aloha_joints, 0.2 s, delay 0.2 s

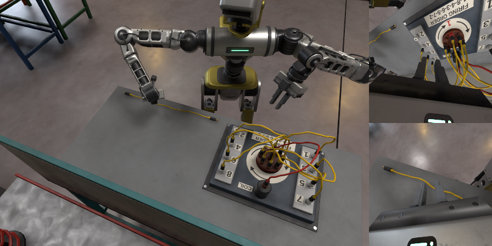R joints 43 98 -82 127 84 -95 20, 107 -424 74, -64 -14 -76, -22 97 0, 21. L joints 83 57 -55 133 99 -90 20, 344 135 301, 23 -36 -90, 84 55 0, 21. Torso joints 448. Base. Camera 985 -141 1033, -59 -9 -80, -7 100 -5
[1.441, 0.996, -0.962, 2.328, 1.720, -1.563, 0.348, 0.19, 0.752, 1.702, -1.431, 2.220, 1.471, -1.652, 0.342, 0.19, 0.448, 0.000, 0.000, 0.000]

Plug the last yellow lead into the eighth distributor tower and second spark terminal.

[1.549, 0.720, -1.078, 2.327, 1.633, -1.583, 0.635, 0.30, 0.615, 1.908, -1.535, 2.270, 1.016, -1.498, -0.111, 0.22, 0.447, 0.000, 0.000, 0.000]
